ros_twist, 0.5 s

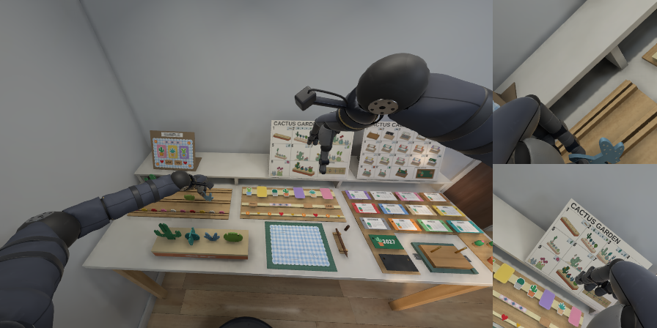R 486 -149 467, 0 0 -100, 100 0 0, 96, tips 15 -12 123, 21 106 124, 4 106 125, -13 107 122, -28 104 102. L 618 250 105, 1 0 -100, -100 9 -1, 0, tips 15 -38 124, 16 -53 125, 7 -44 67, -9 -40 59, -21 -40 54. Base. Head 5 41. Camera 134 7 728, 75 6 -66, 8 -100 0

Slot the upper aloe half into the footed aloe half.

right_twist: {linear: {x: 0.000, y: 0.000, z: 0.000}, angular: {x: 0.00, y: 0.00, z: 0.00}}
right_gripper: {position: 0.096}
right_thumb: {thumb_x: 0.000, thumb_y: 0.000, thumb_z: 0.000}
right_index: {index_x: 0.000, index_y: 0.000, index_z: 0.000}
right_middle: {middle_x: 0.000, middle_y: 0.000, middle_z: 0.000}
right_ring: {ring_x: 0.000, ring_y: 0.000, ring_z: 0.000}
right_little: {little_x: 0.000, little_y: 0.000, little_z: 0.000}
left_twist: {linear: {x: -0.061, y: -0.075, z: 0.043}, angular: {x: -0.03, y: -0.01, z: -0.69}}
left_gripper: {position: 0.000}
left_thumb: {thumb_x: 0.000, thumb_y: 0.000, thumb_z: 0.000}
left_index: {index_x: 0.000, index_y: 0.000, index_z: 0.000}
left_middle: {middle_x: 0.000, middle_y: -0.002, middle_z: -0.001}
left_ring: {ring_x: -0.001, ring_y: -0.003, ring_z: -0.003}
left_little: {little_x: 0.000, little_y: -0.003, little_z: -0.002}
cmd_vel: {linear: {x: 0.000, y: 0.000}, angular: {z: 0.000}}
head: {pan: 0.00, tilt: 0.00}
